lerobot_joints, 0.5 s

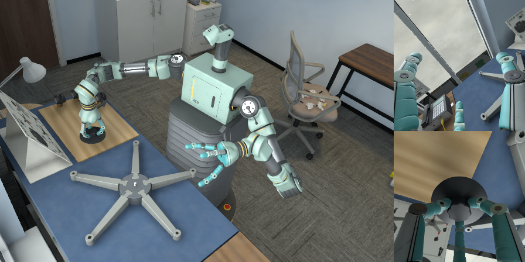R joints 71 53 -60 100 131 -135 23, 492 -334 131, -1 0 -100, 34 94 0, 35, tips 0 -25 146, 22 13 146, -21 13 146. L joints 25 54 7 144 -144 71 -85, 477 249 366, 88 -47 -8, -47 -88 -4, 142, tips 0 82 147, 71 -41 147, -71 -41 147. Torso joints 337. Base. Camera 1128 633 1172, -64 -40 -66, -62 78 12
{"right_j1.pos": 71.2, "right_j2.pos": 53.1, "right_j3.pos": -60.4, "right_j4.pos": 99.9, "right_j5.pos": 131.2, "right_j6.pos": -134.6, "right_j7.pos": 22.6, "right_grip.pos": 25, "right_thumb_x.pos": 0.0, "right_thumb_y.pos": -25.1, "right_thumb_z.pos": 145.6, "right_index_x.pos": 22.4, "right_index_y.pos": 13.3, "right_index_z.pos": 145.7, "right_middle_x.pos": -21.5, "right_middle_y.pos": 13.1, "right_middle_z.pos": 145.8, "left_j1.pos": 24.6, "left_j2.pos": 53.7, "left_j3.pos": 7.2, "left_j4.pos": 144.2, "left_j5.pos": -143.6, "left_j6.pos": 70.7, "left_j7.pos": -84.6, "left_grip.pos": 100, "left_thumb_x.pos": 0.0, "left_thumb_y.pos": 82.0, "left_thumb_z.pos": 146.6, "left_index_x.pos": 71.1, "left_index_y.pos": -41.0, "left_index_z.pos": 146.5, "left_middle_x.pos": -71.0, "left_middle_y.pos": -41.0, "left_middle_z.pos": 146.6, "t1.pos": 337.4, "forward.pos": 0.0, "left.pos": 0.0, "turn_left.pos": 0.0}

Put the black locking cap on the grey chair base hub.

{"right_j1.pos": 74.2, "right_j2.pos": 31.6, "right_j3.pos": -63.9, "right_j4.pos": 97.9, "right_j5.pos": 132.7, "right_j6.pos": -140.2, "right_j7.pos": 14.8, "right_grip.pos": 14, "right_thumb_x.pos": 0.0, "right_thumb_y.pos": 0.3, "right_thumb_z.pos": 132.5, "right_index_x.pos": -7.8, "right_index_y.pos": -6.4, "right_index_z.pos": 125.7, "right_middle_x.pos": 7.9, "right_middle_y.pos": -7.2, "right_middle_z.pos": 125.7, "left_j1.pos": 24.3, "left_j2.pos": 53.6, "left_j3.pos": 7.3, "left_j4.pos": 144.3, "left_j5.pos": -143.5, "left_j6.pos": 70.6, "left_j7.pos": -84.7, "left_grip.pos": 100, "left_thumb_x.pos": 0.0, "left_thumb_y.pos": 82.0, "left_thumb_z.pos": 146.6, "left_index_x.pos": 71.1, "left_index_y.pos": -41.0, "left_index_z.pos": 146.5, "left_middle_x.pos": -71.1, "left_middle_y.pos": -41.0, "left_middle_z.pos": 146.5, "t1.pos": 338.3, "forward.pos": 0.0, "left.pos": 0.1, "turn_left.pos": 0.0}
